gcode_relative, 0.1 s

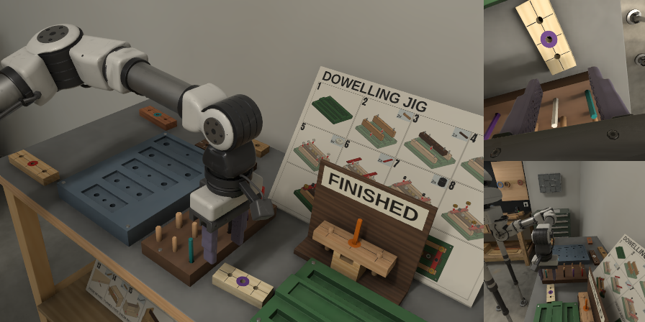R 559 -383 55, -1 1 -100, -98 18 1, 52. Base. Camera 93 -679 571, 73 43 -54, 53 -84 5

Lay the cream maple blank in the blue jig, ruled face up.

G91 G1 X0.3 Y-5.6 Z-4.2 A0.2 B0.0 C3.3 S51.6
